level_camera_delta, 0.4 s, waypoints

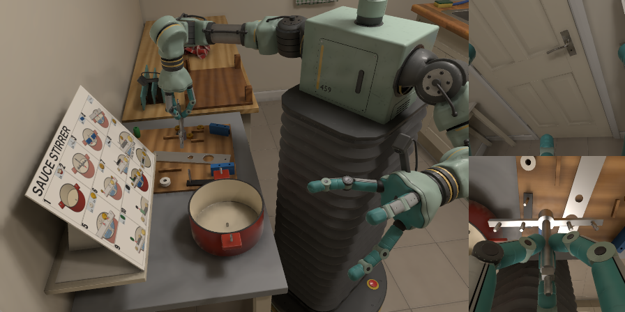R -184 534 890, -1 100 0, 41 0 91, 5, tips 0 -11 145, 9 5 146, -9 6 146. L 151 394 330, -92 7 -38, -39 -7 92, 142, tips 0 82 147, 71 -41 147, -71 -41 147. Base. Camera 788, -2 62 79, 100 3 0

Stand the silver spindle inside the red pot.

R598499357500498499511t500520487i473485479m526485479 L500500499500500500500 B500500500
